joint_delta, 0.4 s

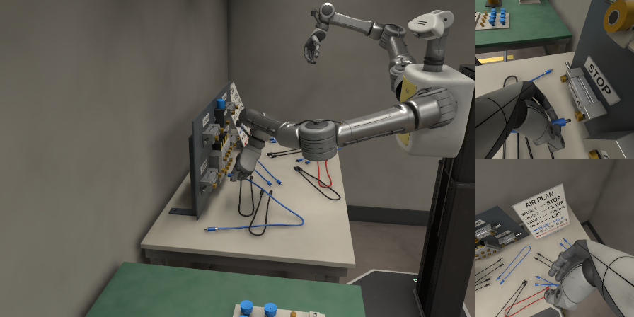R joints 78 112 -66 83 -54 91 -127, 464 -498 465, -13 74 -66, 60 -47 -64, 24, tips 15 30 134, 25 71 135, 6 70 135, -11 71 131. L joints 70 42 -66 81 -128 86 -21, 737 146 114, 50 -36 -79, 1 -91 42, 1, tips 18 -38 122, 19 -62 124, 7 -49 67, -11 -47 60. Torso joints 703. Base. Camera 471 1555 759, 16 -91 -37, -99 -17 0

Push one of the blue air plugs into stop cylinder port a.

R500500500500500500500501t500499499i500500500m500501500r500500500 L501497500488500495493499t501487495i502513494m500500501r500499500 B500500500
